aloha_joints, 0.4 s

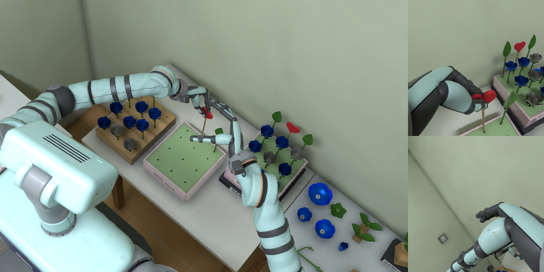R joints 42 59 -14 130 -99 40 -109, 371 -67 591, -25 96 -10, 96 26 12, 81, tips 13 -10 103, 18 89 104, 3 90 105. L joints 47 30 -39 82 67 -61 72, 579 48 250, -5 -61 -79, -100 1 6, 4, tips 12 -29 105, 18 -44 106, 3 -47 105. Torso joints 380. Base. Camera -125 -348 1537, 43 23 -87, 63 -77 10
[0.828, 0.526, -0.677, 1.431, 1.171, -1.066, 1.265, 0.04, 0.012, -0.029, 0.105, 0.018, -0.044, 0.106, 0.003, -0.047, 0.105, 0.734, 1.031, -0.250, 2.276, -1.723, 0.691, -1.907, 1.00, 0.013, -0.010, 0.103, 0.018, 0.089, 0.104, 0.003, 0.090, 0.105, 0.380, 0.000, 0.000, 0.000]

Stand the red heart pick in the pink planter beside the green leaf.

[0.820, 0.521, -0.680, 1.425, 1.162, -1.053, 1.257, 0.00, 0.013, -0.033, 0.104, 0.018, -0.045, 0.106, 0.003, -0.046, 0.105, 0.734, 1.031, -0.250, 2.276, -1.723, 0.691, -1.908, 1.00, 0.013, -0.010, 0.103, 0.018, 0.089, 0.104, 0.003, 0.090, 0.105, 0.380, 0.000, 0.000, 0.000]
